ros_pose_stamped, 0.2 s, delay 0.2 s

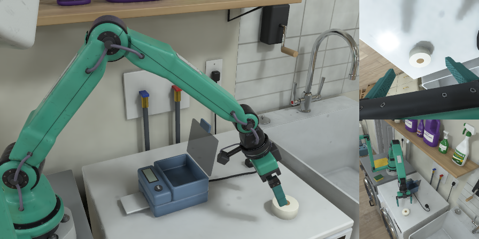R 563 -154 942, 40 -11 -91, 27 96 0, 110. Camera 56 -704 1498, 37 81 -46, 91 -41 -1
pose: {position: {x: 0.5627, y: -0.1540, z: 0.9422}, orientation: {x: 0.132, y: 0.968, z: -0.028, w: 0.210}}
gripper: {position: 0.1100}

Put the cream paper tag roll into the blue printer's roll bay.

pose: {position: {x: 0.5700, y: -0.1531, z: 0.9305}, orientation: {x: 0.131, y: 0.968, z: -0.028, w: 0.212}}
